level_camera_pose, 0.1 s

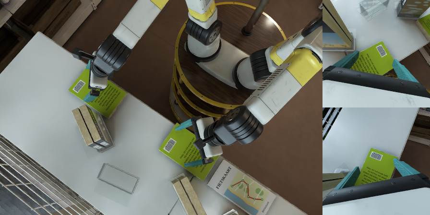R -260 873 301, -49 87 -3, 0 3 100, 110. L 70 874 83, -49 87 -12, -23 0 97, 110. Camera 939, -1 97 24, 100 1 0
R435718325451587497500503600110 L517718271451587488477500597110

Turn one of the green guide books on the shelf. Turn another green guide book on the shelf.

R434719325450587499497500600110 L518718270451587489478501598110
